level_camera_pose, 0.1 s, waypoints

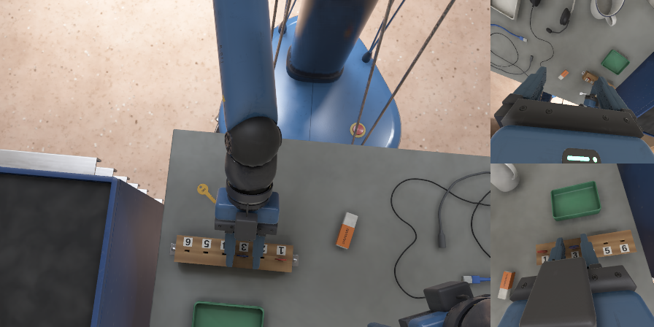R -2 772 -9, -6 68 -73, -100 0 9, 32. L 202 551 -82, -3 100 -6, -97 -5 -26, 94. Camera 1627, 0 98 19, 100 0 0
R500693248494568427400500509032 L551638230497600494403495474094

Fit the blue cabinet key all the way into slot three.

R500691249494568427400501509035
